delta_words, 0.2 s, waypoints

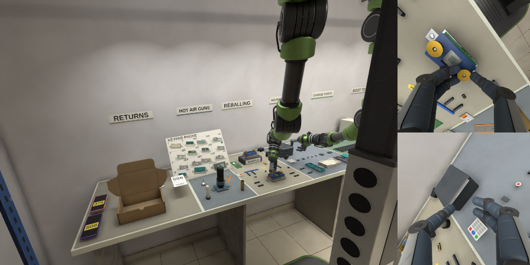R 684 518 1251, -13 65 75, 81 50 -30, 32, tips 0 -25 145, 12 24 146, -12 24 146. L 417 578 1000, 0 100 0, -51 -1 -86, 17, tips 0 20 145, 12 -14 146, -12 -14 147. Base. Camera 1411, -2 28 96, 100 7 0

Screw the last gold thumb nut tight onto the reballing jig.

R right 0 close 1t500501500i500500500m500500500 L right 0 cw 1 close 17t500479491i500516494m500517493 B500500500
